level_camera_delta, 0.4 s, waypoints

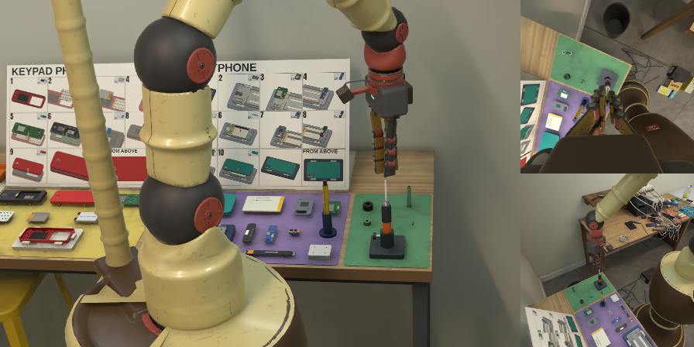R 169 826 1470, 0 100 0, 26 0 -97, 5. Camera 1021, -5 49 87, 100 10 0

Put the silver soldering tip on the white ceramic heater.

R499502499500500500495
